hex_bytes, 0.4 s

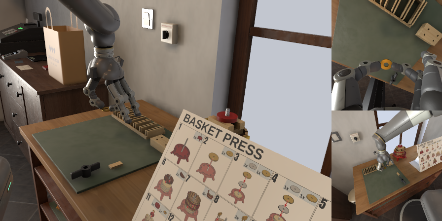R -183 369 911, 1 100 1, 90 0 -44, 24, tips 0 -26 158, 30 99 175, 0 21 160, -30 100 175. Base. Camera 1316, 1 38 93, 100 -3 0

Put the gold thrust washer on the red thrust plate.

8A7C406818187F07FBF07800800800800800800800800800800800800800800800
